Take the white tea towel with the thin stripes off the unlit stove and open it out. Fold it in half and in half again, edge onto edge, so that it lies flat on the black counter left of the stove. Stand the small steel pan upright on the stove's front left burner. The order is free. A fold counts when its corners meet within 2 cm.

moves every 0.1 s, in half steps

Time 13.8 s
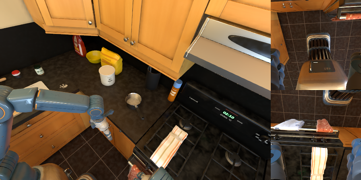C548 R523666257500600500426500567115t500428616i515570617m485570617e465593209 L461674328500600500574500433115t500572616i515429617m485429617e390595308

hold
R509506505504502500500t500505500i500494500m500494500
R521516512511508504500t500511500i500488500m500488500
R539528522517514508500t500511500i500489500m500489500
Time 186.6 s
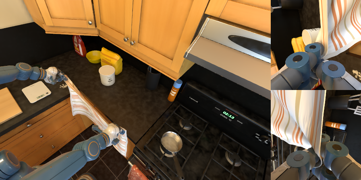C548 R486657318544561565535421550000t500501613i523499615m477499615e427584226 L388656408558561554455579459000t500498612i524504613m477499616e338595309

hold
R500498500
hold
L499498498
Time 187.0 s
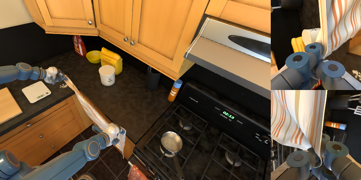C548 R486656318544561565535421550000t500501613i523499615m477499615e427584226 L387656408558561554455579459000t500498612i524504613m477499616e338595309

hold
hold
hold
hold
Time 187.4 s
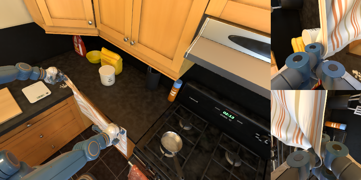C548 R486656318544561565535421550000t500501613i523499615m477499615e427584226 L387656408558561554455579459000t500498612i524504613m477499616e338595309

hold
R499500498
hold
hold
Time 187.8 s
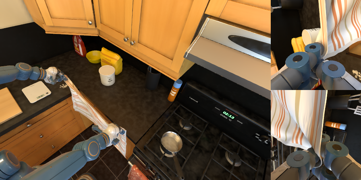C548 R486656318544561565535421550000t500501613i523499615m477499615e427584226 L387656408558561554455579459000t500498612i524504613m477499616e338595309

hold
hold
hold
hold
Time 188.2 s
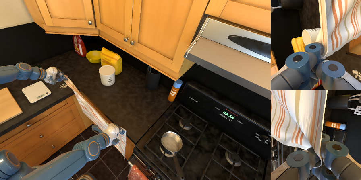C548 R486656318544561565535421550000t500501613i523499615m477499615e427584226 L387656408558561554455579459000t500498612i524504613m477499616e338595309

hold
hold
hold
hold
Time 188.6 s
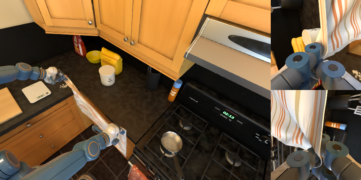C548 R486656318544561565535421550000t500501613i523499615m477499615e427584226 L387656408558561554455579459000t500498612i524504613m477499616e338595309

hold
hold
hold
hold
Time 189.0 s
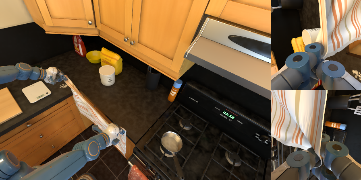C548 R486656318544561565535421550000t500501613i523499615m477499615e427584226 L387656408558561554455579459000t500498612i524504613m477499616e338595309

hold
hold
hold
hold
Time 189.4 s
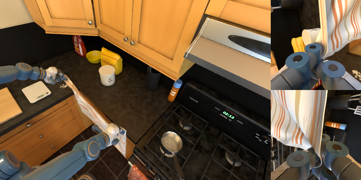C548 R486656318544561565535421550000t500501613i523499615m477499615e427584226 L387656408558561554455579459000t500498612i524504613m477499616e338595309

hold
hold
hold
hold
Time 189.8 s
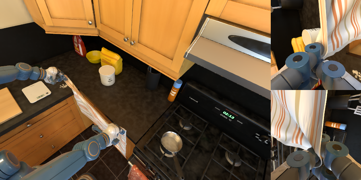C548 R486656318544561565535421550000t500501613i523499615m477499615e427584226 L387656408558561554455579459000t500498612i524504613m477499616e338595309

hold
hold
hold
R515504519499500498500 L510502513500498500500
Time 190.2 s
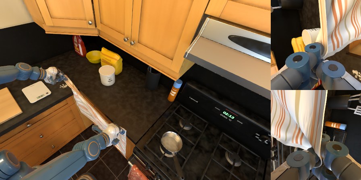C548 R486656318544561565535421550000t500501613i523499615m477499615e427584226 L387656408558561554455579459000t500498612i524504613m477499616e338595309

R533508538501500497500 L521506526502496499500
R544510552 L528512538503494497500
R547510560504500498500 L532512540503492497500
R549510559505502497500 L533510538503494497500e495528542
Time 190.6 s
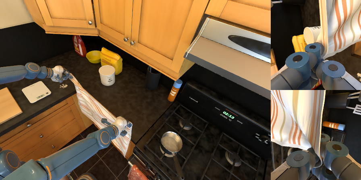C548 R496659330546560566534420549000t500501613i523499615m477499615e432587238 L394659417556559557458581458000t500498612i524504613m477499616e336600316

R548510557 L532510536503494497500e499528540
R549510559504500498500 L531512539504492498500e507526539
R552510560503500497500 L534510540504492498500
R549512559503500497500 L534510540503494497500
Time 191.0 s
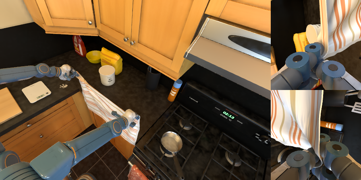C548 R507662344547558567533418547000t500501613i523499615m477499614e441592250 L401661425554557562462582458000t500498612i524504613m477499616e338606325

R546512558505500497500 L531510539503494497500
R540510552 L528510538504494498500
R534510544503500497500 L529510535504496498500e522522534
R534508540505502496500 L529510535503496497500e512532536
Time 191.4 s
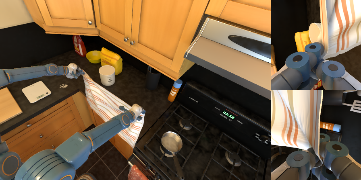C548 R515665354549555568532417545000t500501613i523499615m477499614e449599260 L408664434553555565465584458000t500498612i524504613m477499616e343610333

R529508539 L527510538503494497500e514534535
R527510540504500498500 L527512538504494498500e520532533
R531510539505500497500 L530510537504496498500e518534534
R531510539 L528510538504496498500e512544536
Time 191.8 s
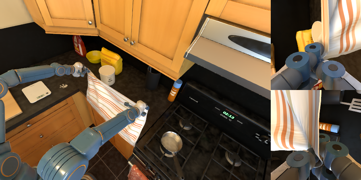C548 R522667363550552569531415542000t500501613i523499615m477499614e454606267 L415667443552552568468585459000t500498612i524504613m477499616e347618341

R528510542503500497500 L527510540505496496500e510550537
R529510539505500496500 L527512540505496496500e510556537
R529510539 L529510539504496498500e514558535
R529512539503500497500 L528510538504496498500e516564535
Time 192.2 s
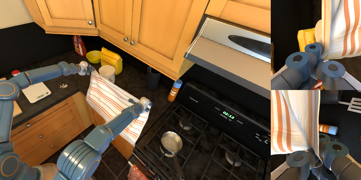C548 R529669373551550570529413540000t500501613i523499615m477499614e462614272 L421669452551549570471587460000t500498612i524504613m477499616e349630349

R531510539505502496500 L528508538505496497500e518570534
R525510535 L523510536504496498500e518576529
R521506530504500498500 L518508529504496498500e518572525
R514502516 L509504516e511546515
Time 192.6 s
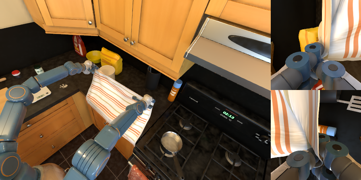C548 R534672380552547571528412538000t500501613i523499615m477499614e468625277 L426672459550547573473588461000t500498612i524504613m477499616e353647356

Le504512505
L497496499
R497498497
hold
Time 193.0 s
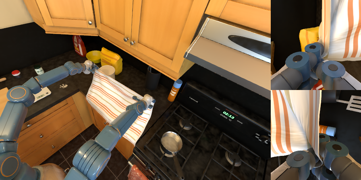C548 R534672380552547571528412538000t500501613i523499615m477499614e468625277 L426671459550547573473588462000t500498612i524504613m477499616e354648356

hold
hold
hold
hold
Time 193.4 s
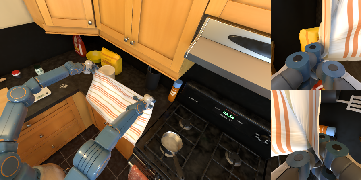C548 R534672380552547571528412538000t500501613i523499615m477499614e468625277 L426672459550547573473588462000t500498612i524504613m477499616e354648356

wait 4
R499498498
hold
hold
hold
R500498500 L500498500
R504494505504500498500 L503494505505500496500
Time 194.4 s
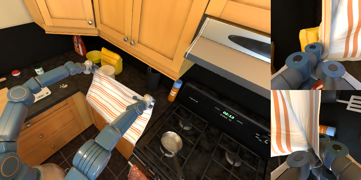C548 R534672380552547571528412538000t500501613i523499615m477499614e468625277 L426671459550547573473588462000t500498612i524504613m477499616e354648356

R509490511506500495500 L508488512511500491500
R510486517506500495500 L509486514513498490500e502516504
R510486517508500494500 L509484514514500491500e502520504
R512486516508500494500 L509482516516500491500e504522505
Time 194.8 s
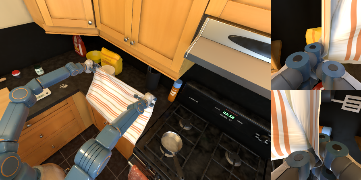C548 R536669383554541573525409533000t500501613i523499615m477499614e468629279 L428669462552537577479593470000t500498612i524504613m477499616e354651357

R510484517508500494500 L509484516516500491500e507526506
R511488515506500495500 L509486514513500490500e506530504
R509488514506500495500 L507488510511500491500e503528503
R505492506 L503492505e503514501
